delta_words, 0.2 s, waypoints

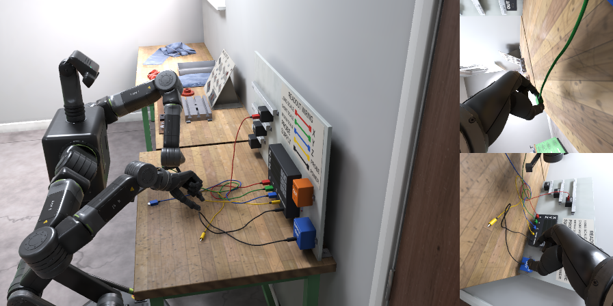R -116 716 1110, 70 71 -12, 17 0 98, 19, tips 15 23 124, 15 71 125, 7 43 74, -10 40 66, -22 39 59. L -285 846 1591, -61 62 50, -63 0 -78, 8, tips 15 -30 124, 16 -62 126, 6 -45 62, -10 -42 56, -22 -42 51. Base. Camera 908, -1 44 90, 100 3 0

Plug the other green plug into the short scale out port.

R right 1 tipaway 0 open 1t500500500i500500500m500500500r500501499l500500499 L right 20 up 7 away 15 cw 10 close 8t501489497i502512497m500500500r500499500l501500500 B500500500
